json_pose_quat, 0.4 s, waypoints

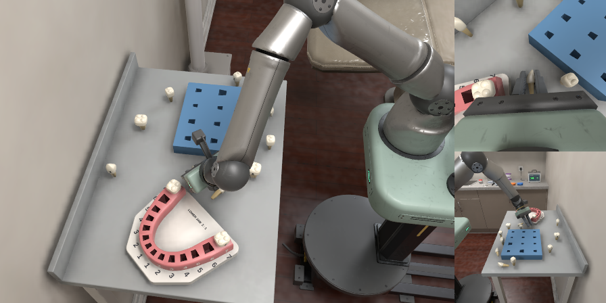R 580 158 29, 46 -45 -77, -68 -73 1, 17. Base. Camera 428 694 904, 7 -57 -82, -99 -13 0
{"arm": {"position": [0.580, 0.158, 0.029], "rotation": [0.131, 0.875, -0.342, 0.317], "gripper": 0.017}, "base": [0.000, 0.000, 0.000]}

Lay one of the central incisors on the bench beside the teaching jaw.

{"arm": {"position": [0.580, 0.159, 0.018], "rotation": [0.130, 0.875, -0.342, 0.317], "gripper": 0.014}}
